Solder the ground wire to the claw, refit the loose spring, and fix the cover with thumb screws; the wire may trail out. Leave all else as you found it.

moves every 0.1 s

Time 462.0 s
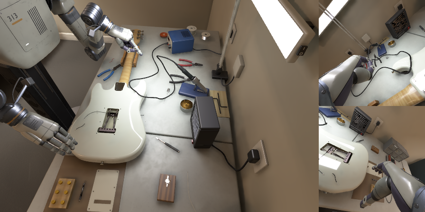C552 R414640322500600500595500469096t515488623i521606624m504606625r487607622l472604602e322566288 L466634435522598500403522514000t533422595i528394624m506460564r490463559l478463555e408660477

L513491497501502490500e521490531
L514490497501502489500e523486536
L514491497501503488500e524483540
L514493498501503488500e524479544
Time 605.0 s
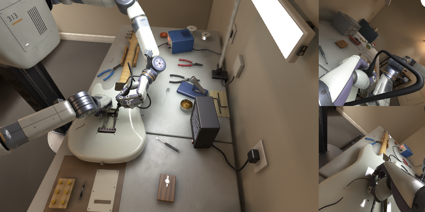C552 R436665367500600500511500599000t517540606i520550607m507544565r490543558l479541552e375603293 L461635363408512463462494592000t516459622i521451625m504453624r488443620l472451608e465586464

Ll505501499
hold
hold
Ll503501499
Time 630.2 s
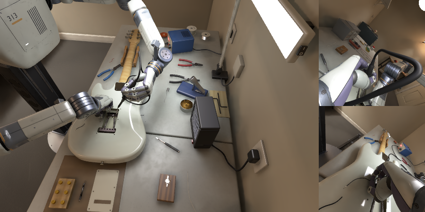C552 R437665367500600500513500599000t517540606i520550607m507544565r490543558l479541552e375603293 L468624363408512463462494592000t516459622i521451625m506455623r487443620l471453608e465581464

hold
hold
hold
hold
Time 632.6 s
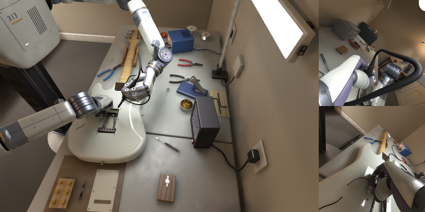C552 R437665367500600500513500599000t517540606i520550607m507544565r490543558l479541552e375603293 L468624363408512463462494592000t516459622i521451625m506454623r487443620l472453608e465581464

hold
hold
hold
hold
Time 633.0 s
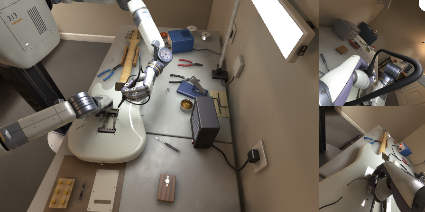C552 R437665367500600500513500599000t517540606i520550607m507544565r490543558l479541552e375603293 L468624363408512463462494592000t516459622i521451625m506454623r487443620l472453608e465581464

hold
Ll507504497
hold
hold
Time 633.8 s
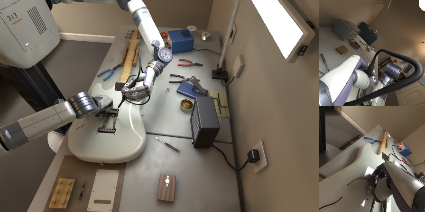C552 R437665367500600500513500599000t517540606i520550607m507544565r490543558l479541552e375603293 L468624363408512463462494592000t516459622i521451625m506454623r487443620l473452608e465581464

Ll505502498
hold
hold
Lr500505498l504501499
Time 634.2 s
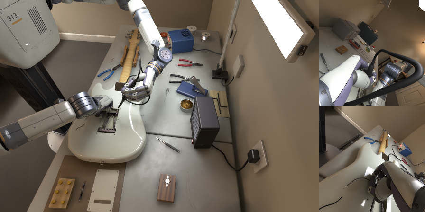C552 R437665367500600500513500599000t517540606i520550607m507544565r490543558l479541552e375603293 L468624363408512463462494592000t516459622i521451625m506455623r487443620l473451607e465581464

hold
hold
hold
hold
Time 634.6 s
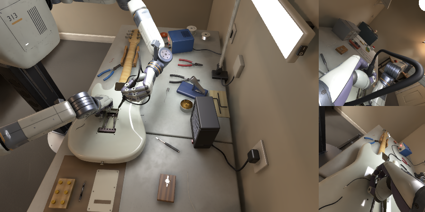C552 R437665367500600500513500599000t517540606i520550607m507544565r490543558l479541552e375603293 L468624363408512463462494592000t516459622i521451625m506454623r487443620l473451607e465581464

hold
hold
hold
hold
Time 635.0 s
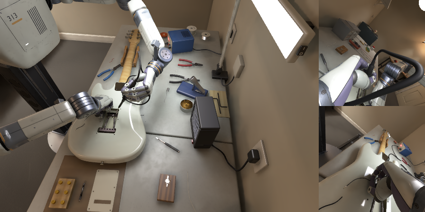C552 R437665367500600500513500599000t517540606i520550607m507544565r490543558l479541552e375603293 L468624363408512463462494592000t516459622i521451625m506454623r487443620l473451607e465581464

hold
Lt504465480l503501499
hold
hold
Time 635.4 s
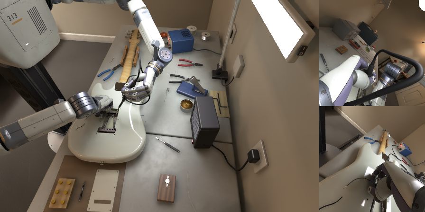C552 R437665367500600500513500599000t517540606i520550607m507544565r490543558l479541552e375603293 L468624363408512463462494592000t516459622i521451625m506455623r487443620l473451607e465581464

hold
hold
hold
hold
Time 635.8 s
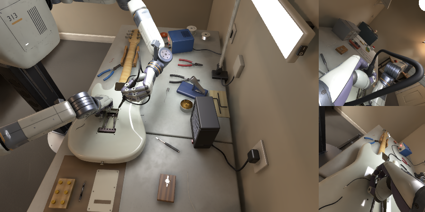C552 R437665367500600500513500599000t517540606i520550607m507544565r490543558l479541552e375603293 L468624363408512463462494592000t516459622i521451625m506455623r487443620l473451607e465581464

hold
Ll502501500
hold
hold
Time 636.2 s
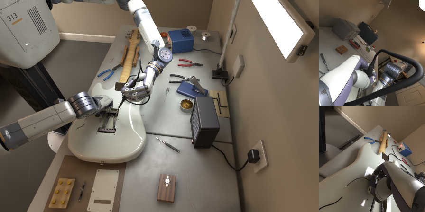C552 R437665367500600500513500599000t517540606i520550607m507544565r490543558l479541552e375603293 L468624363408512463462494592000t516459622i521451625m506455623r487443620l473451607e465581464

hold
Lr501506497l502502499
hold
hold
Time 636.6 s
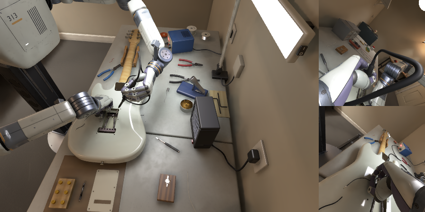C552 R437665367500600500513500599000t517540606i520550607m507544565r490543558l479541552e375603293 L468624363408512463462494592000t516459622i521451625m506455623r487443620l473451607e465581464

hold
hold
hold
hold
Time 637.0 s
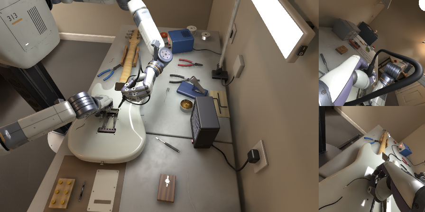C552 R437665367500600500513500599000t517540606i520550607m507544565r490543558l479541552e375603293 L468624363408512463462494592000t516459622i521451625m506455623r487443620l473451607e465581464

Ll501502500
hold
hold
hold
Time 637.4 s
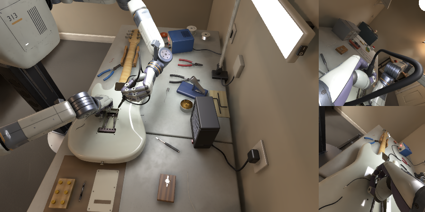C552 R437665367500600500513500599000t517540606i520550607m507544565r490543558l479541552e375603293 L468624363408512463462494592000t516459622i521451625m506455623r487443620l472452608e465581464

hold
hold
hold
hold
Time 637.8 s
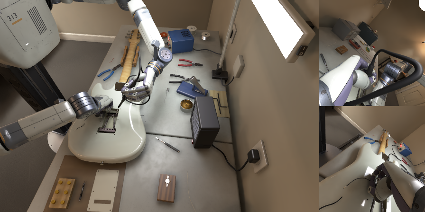C552 R437665367500600500513500599000t517540606i520550607m507544565r490543558l479541552e375603293 L468624363408512463462494592000t516459622i521451625m506455623r487443620l472452608e465581464

hold
hold
hold
hold
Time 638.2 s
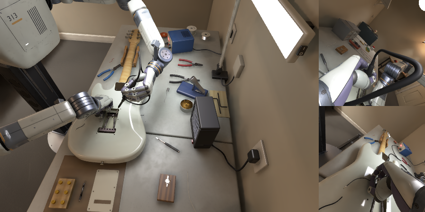C552 R437665367500600500513500599000t517540606i520550607m507544565r490543558l479541552e375603293 L468624363408512463462494592000t516459622i521451625m506455623r487443620l472452608e465581464

hold
hold
hold
hold
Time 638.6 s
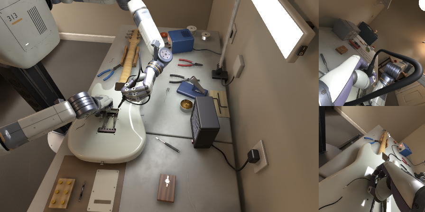C552 R437665367500600500513500599000t517540606i520550607m507544565r490543558l479541552e375603293 L468624363408512463462494592000t516459622i521451625m506455623r487443620l472452608e465581464

hold
hold
hold
hold
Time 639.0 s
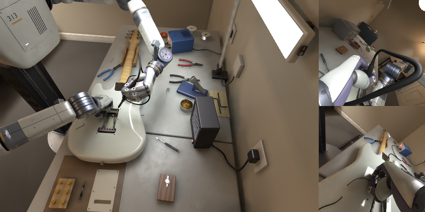C552 R437665367500600500513500599000t517540606i520550607m507544565r490543558l479541552e375603293 L468624363408512463462494592000t516459622i521451625m506455623r487443620l472452608e465581464

hold
hold
hold
hold
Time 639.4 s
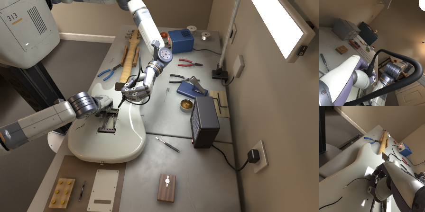C552 R437665367500600500513500599000t517540606i520550607m507544565r490543558l479541552e375603293 L468624363408512463462494592000t516459622i521451625m506455623r487443620l472452608e465581464

hold
hold
Ll501502499
hold
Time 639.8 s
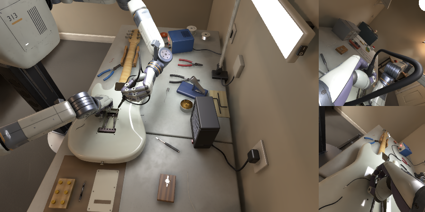C552 R437665367500600500513500599000t517540606i520550607m507544565r490543558l479541552e375603293 L468624363408512463462494592000t516459622i521451625m506455623r487443620l472452608e465581464

hold
hold
Li496527484
Ll502502500
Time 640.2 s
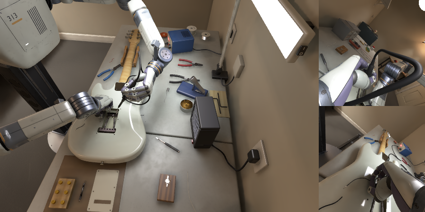C552 R437665367500600500513500599000t517540606i520550607m507544565r490543558l479541552e375603293 L468624363408512463462494592000t516459622i521451625m506455623r487443620l472452607e465581464

hold
Li496526485
Ll501503499
hold
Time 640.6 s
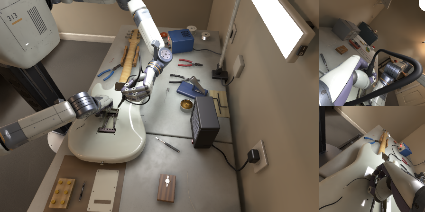C552 R437665367500600500513500599000t517540606i520550607m507544565r490543558l479541552e375603293 L468624363408512463462494592000t516459622i522451625m506455623r487443620l472453608e465581464

hold
hold
hold
hold
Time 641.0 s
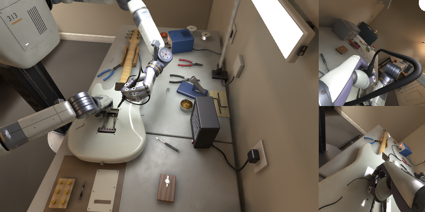C552 R437665367500600500513500599000t517540606i520550607m507544565r490543558l479541552e375603293 L468624363408512463462494592000t516459622i521451625m506455623r487443620l472453608e465581464

hold
hold
hold
hold
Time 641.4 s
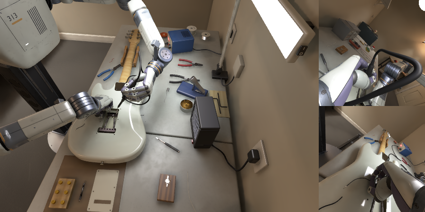C552 R437665367500600500513500599000t517540606i520550607m507544565r490543558l479541552e375603293 L468624363408512463462494592000t516459622i521451625m506455623r487443620l472453608e465581464

hold
hold
hold
hold
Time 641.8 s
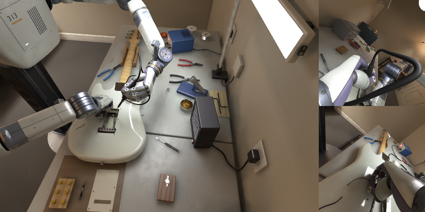C552 R437665367500600500513500599000t517540606i520550607m507544565r490543558l479541552e375603293 L468624363408512463462494592000t516459622i521451625m506455623r487443620l472453608e465581464

hold
hold
hold
hold
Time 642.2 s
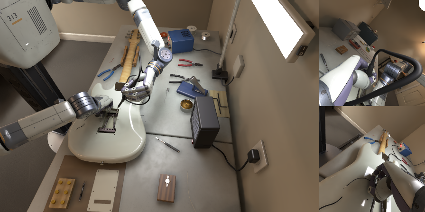C552 R437665367500600500513500599000t517540606i520550607m507544565r490543558l479541552e375603293 L468624363408512463462494592000t516459622i521451625m506455623r487443620l472453608e465581464

hold
hold
hold
hold
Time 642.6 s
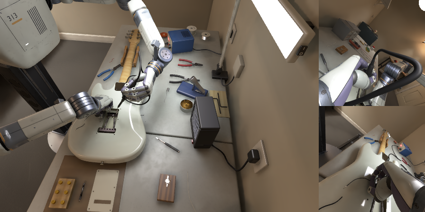C552 R437665367500600500513500599000t517540606i520550607m507544565r490543558l479541552e375603293 L468624363408512463462494592000t516459622i521451625m506455623r487443620l472453608e465581464

hold
hold
hold
hold
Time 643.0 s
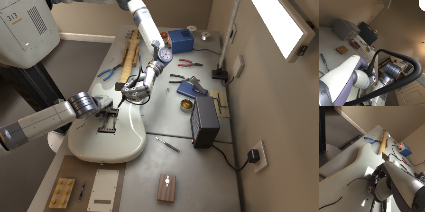C552 R437665367500600500513500599000t517540606i520550607m507544565r490543558l479541552e375603293 L468624363408512463462494592000t516459622i521451625m506455623r487443620l472453608e465581464

hold
hold
hold
hold
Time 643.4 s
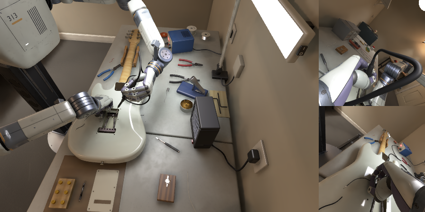C552 R437665367500600500513500599000t517540606i520550607m507544565r490543558l479541552e375603293 L468624363408512463462494592000t516459622i521451625m506455623r487443620l472453608e465581464

hold
hold
hold
hold
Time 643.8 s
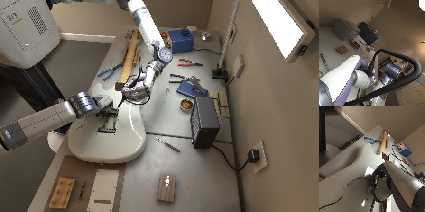C552 R437665367500600500513500599000t517540606i520550607m507544565r490543558l479541552e375603293 L468624363408512463462494592000t516459622i521451625m506455623r487443620l472453608e465581464

hold
hold
hold
hold
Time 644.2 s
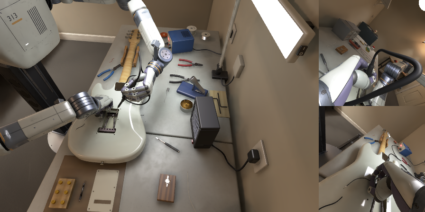C552 R437665367500600500513500599000t517540606i520550607m507544565r490543558l479541552e375603293 L468624363408512463462494592000t516459622i521451625m506455623r487443620l472453608e465581464

hold
hold
hold
hold
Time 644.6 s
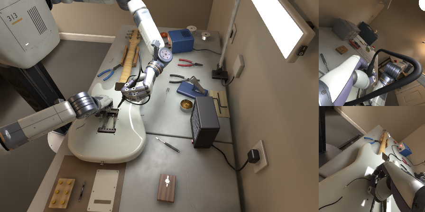C552 R437665367500600500513500599000t517540606i520550607m507544565r490543558l479541552e375603293 L468624363408512463462494592000t516459622i521451625m506455623r487443620l472453608e465581464

hold
hold
hold
hold
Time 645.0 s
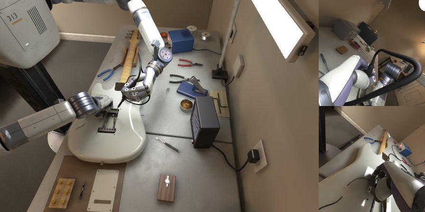C552 R437665367500600500513500599000t517540606i520550607m507544565r490543558l479541552e375603293 L468624363408512463462494592000t516459622i521451625m506455623r487443620l472453608e465581464

hold
hold
Ll502503499
hold
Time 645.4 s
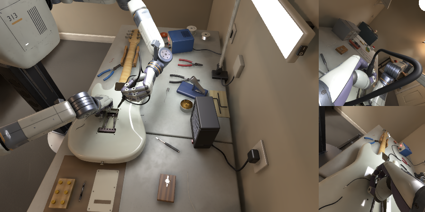C552 R437665367500600500513500599000t517540606i520550607m507544565r490543558l479541552e375603293 L468624363408512463462494592000t516459622i521451625m506455623r487443620l472453608e465581464

hold
hold
hold
hold
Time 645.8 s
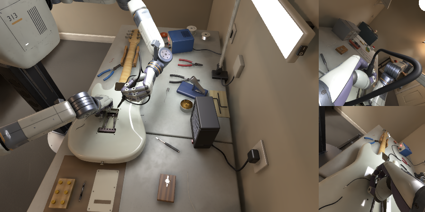C552 R437665367500600500513500599000t517540606i520550607m507544565r490543558l479541552e375603293 L468624363408512463462494592000t516459622i521451625m506455623r487443620l472453608e465581464

hold
hold
hold
hold
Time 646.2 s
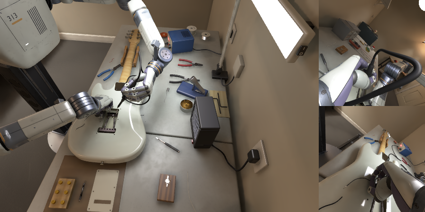C552 R437665367500600500513500599000t517540606i520550607m507544565r490543558l479541552e375603293 L468624363408512463462494592000t516459622i521451625m506455623r487443620l472453608e465581464

hold
hold
R499501500
hold
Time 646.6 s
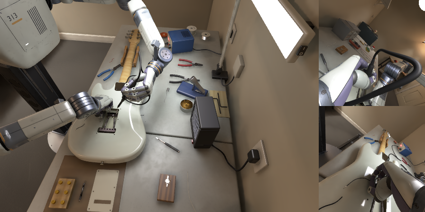C552 R437665367500600500513500599000t517540606i520550607m507544565r490543558l479541552e375603293 L468624363408512463462494592000t516459622i521451625m506455623r487443620l472453608e465581464

hold
R499501500
hold
hold
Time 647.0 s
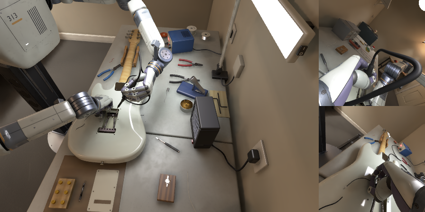C552 R437665367500600500513500599000t517540606i520550607m507544565r490543558l479541552e375603292 L468624363408512463462494592000t516459622i521451625m506455623r487443620l472453608e465581464

R499501500
hold
hold
hold
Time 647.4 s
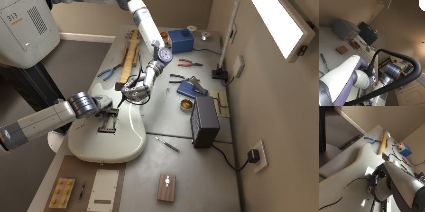C552 R437665367500600500513500599000t517540606i520550607m507544565r490543558l479541552e375603292 L468624363408512463462494592000t516459622i521451625m506455623r487443620l472453608e465581464

R500501500
R501501500
R502501500
hold
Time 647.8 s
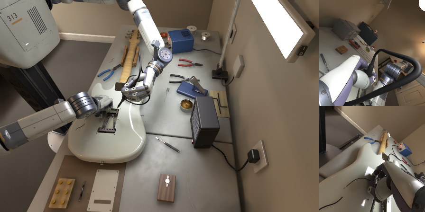C552 R437665367500600500513500599000t517540606i520550607m507544565r490543558l479541552e375603293 L468624363408512463462494592000t516459622i521451625m506455623r487443620l472453608e465581464

R502500500
Lt504464480i496527484
hold
R501501500
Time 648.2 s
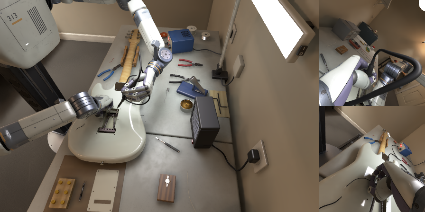C552 R437665367500600500512500599000t517540606i520550607m507544565r490543558l479541552e375603293 L468624363408512463462494592000t516459622i521451625m506455623r487443620l472453608e465581464

hold
hold
hold
Rt501503499i500498499 L506491507498497496500
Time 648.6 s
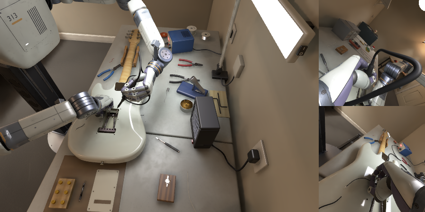C552 R438665367500600500513500599000t517540606i520550607m507544565r490543558l479541552e375603293 L468624363408512463462494592000t516459622i521451625m506455623r487443620l472453608e465581464

R500500500t501499500i500503500m500500504r500500502l500500502 L513482515496494492500
Rt501495500i499509500m500499507r500498506l501499505 L521469525493490487500
Rt500493500i498510501m500499508r500499504l500499504 L525463531491488484500
R500500500t500495500i498509501m499500506 L528460536489487482500
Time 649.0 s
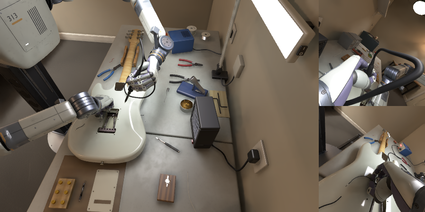C552 R438665367500600500512500599000t518536606i519557607m507543571r490541562l479540557e375603293 L475615370415521453453507588000t516459622i521451625m506455623r487443620l472453608e466575476

Ri498506501m499500502r500500502l500500502 L529462539489486481500
R500497500i499505501m500500501 L528468543489485480500
R500493500r500500502 L527473545489484479500
R499486499r500500502l500500501 L525480548488484479500e483505556
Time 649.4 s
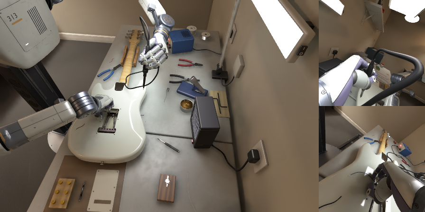C552 R438664367500600500512500599005t517533606i518564608m506543574r490541564l479540558e375602293 L487603385433533434442532575000t516459622i521451625m506455623r487443620l472453608e463571498

R499479498i500498500 L524483549488484479500
R498471496r500499501l500499501 L524487550488484480500
R497466496 L523489551488485480500
R497467495 L522492553489486481500
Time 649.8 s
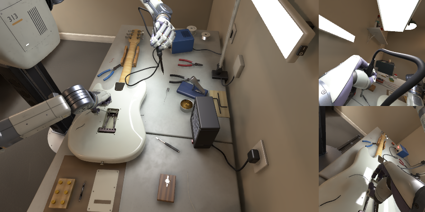C552 R437654366500600500513500599005t518533606i518562608m507543574r490540566l478539560e374599291 L497598402458536417441559555000t516459622i521451625m506455623r487443620l472453608e455576517

R497470496 L520494555490487483500
R498481497i500499500e498489497 L518497556492489486500
L517501558493491488500
L515503558495493490500
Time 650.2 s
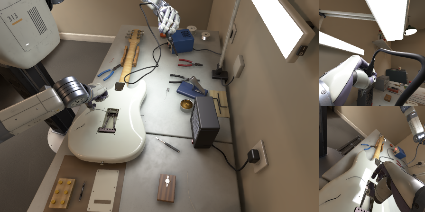C552 R436646365500600500513500599004t518533606i518562608m507543574r490540566l478539560e373595290 L505596423478532408447575539000t516459622i521451625m506455623r487443620l472453608e447582529

L513506558496494492500e482503520
L511506558496495494500
L511507559496495494500
L511507558496496494500
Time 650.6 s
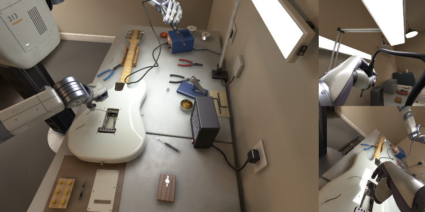C552 R436646364500600500513500599004t517533606i518562608m507543574r490540566l478539560e373595290 L510598445488528405452582531000t516459622i521451625m506455623r487443620l472453608e440584536

L512507556497496494500
L510505548497496495500
L508504537498497496500
L504502522498498497500
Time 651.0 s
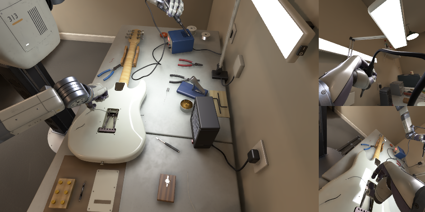C552 R436646365500600500513500599004t517533606i518562608m507543574r490540566l478539560e373595290 L515600463495525403456587525000t516459622i521451625m506455623r487443620l472453608e437586539

hold
hold
hold
hold
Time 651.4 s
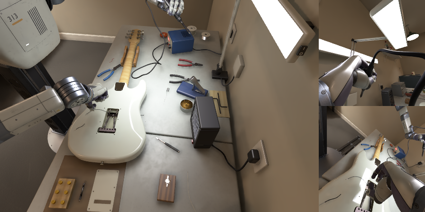C552 R436646364500600500513500599004t517533606i518562608m507543574r490540566l478539560e373595290 L515600466496524403457587523000t516459622i521451625m506455623r487443620l472453608e437586539

hold
hold
hold
hold
